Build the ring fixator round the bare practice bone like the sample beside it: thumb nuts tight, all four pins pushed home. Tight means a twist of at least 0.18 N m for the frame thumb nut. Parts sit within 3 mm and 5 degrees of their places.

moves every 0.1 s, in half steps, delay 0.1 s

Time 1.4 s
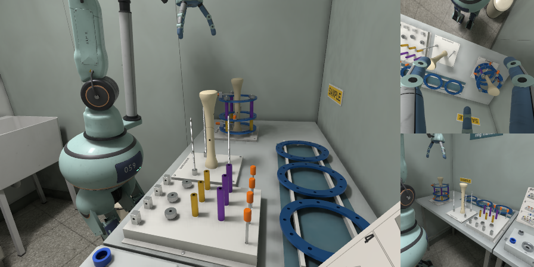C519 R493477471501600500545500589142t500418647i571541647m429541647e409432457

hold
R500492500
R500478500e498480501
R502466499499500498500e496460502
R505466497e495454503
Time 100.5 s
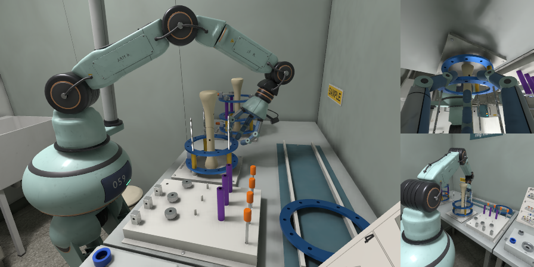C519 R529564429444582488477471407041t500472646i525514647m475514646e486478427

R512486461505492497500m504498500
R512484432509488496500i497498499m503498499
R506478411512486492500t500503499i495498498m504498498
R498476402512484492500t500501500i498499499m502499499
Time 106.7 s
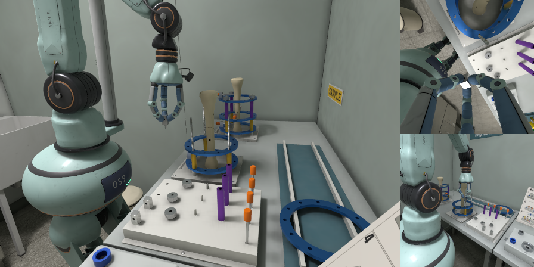C519 R473536406489599492529495404012t500484646i510505645m487507646e409424418

R547448577500496500500
R551450580502496499500
R555454580503496501500
R560462580503496501500
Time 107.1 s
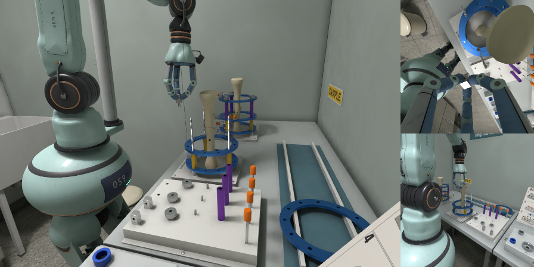C519 R484522425489599492532496405012t500484646i510505645m487507646e413425418

R564472580502496499500
R568486578502496499500t500511495i494496497m509489494
R568502574500496500500
R564526560500496500500
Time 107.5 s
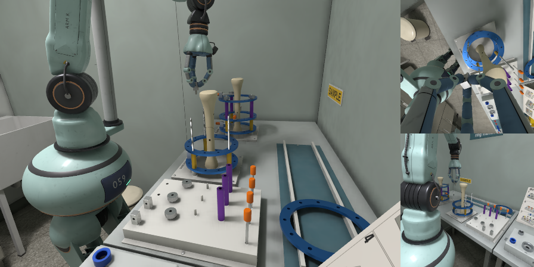C519 R499519442489599491535496406012t500484646i510505645m487507646e427428423

R556550544502496499500
R545574525502496499500
R535592508502494499500
R524600495
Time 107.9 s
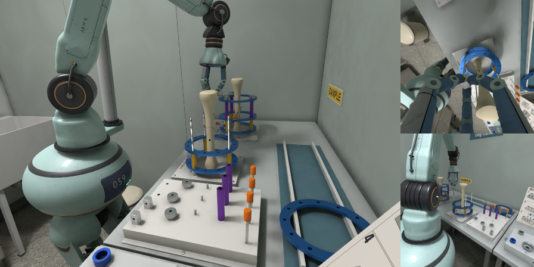C519 R509534448489599491538496408012t500484646i510505645m486507646e442434429

R514598487501496497500
R506586484501494497500
R501570484t500511494i496496497m510489493
R500548487500498500500
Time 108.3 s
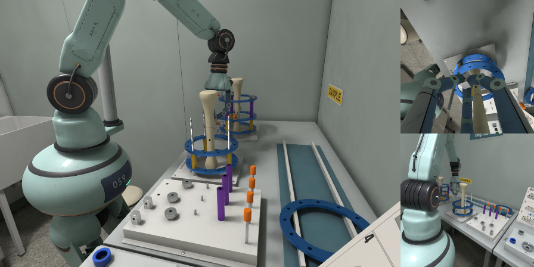C519 R511551446489599491541496409012t500484646i510505645m486507646e449438430

R498528492
R498512496
hold
hold
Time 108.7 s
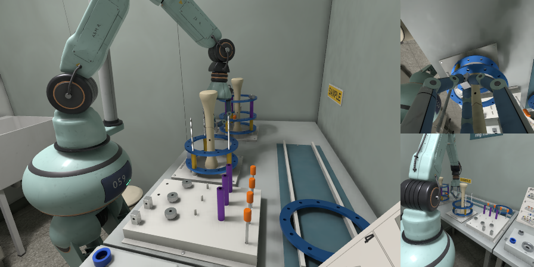C519 R511557444490599491542496409012t500484646i510505645m486507646e453440430

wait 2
R502502499503500501500
R504504498508500503500
R505508497509500505500
R503510496
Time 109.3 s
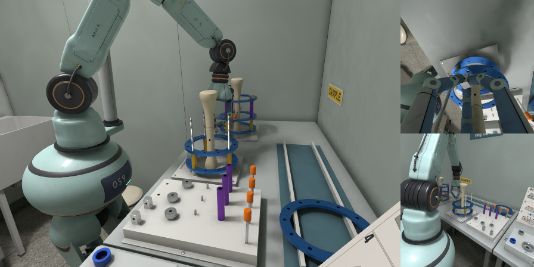C519 R511558444488599496542501409012t500484646i510505645m486507646e454441429

R502512499503498501500i497496498
R500510500
R500512500
R500512500
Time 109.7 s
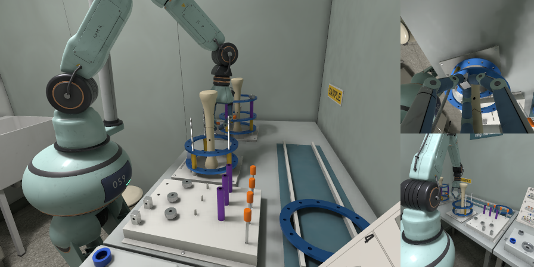C519 R512560444487599497543502410013t500484646i511505645m487507646e456442429

R500512500
R500510500
R500508500
hold
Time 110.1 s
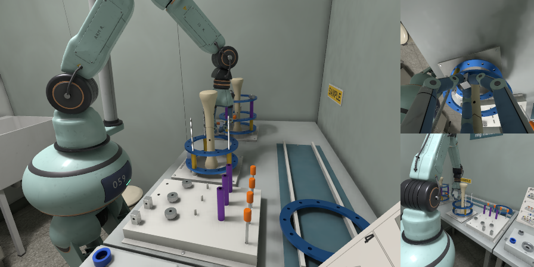C519 R512562444487599497543502410013t500484646i511505645m487507646e457443429

hold
Rt500508497i498497499m508492495
Rt500503499i499499500m503497499
Rt500499500i501501500m499500500
Rt500497500i503502500m497501500
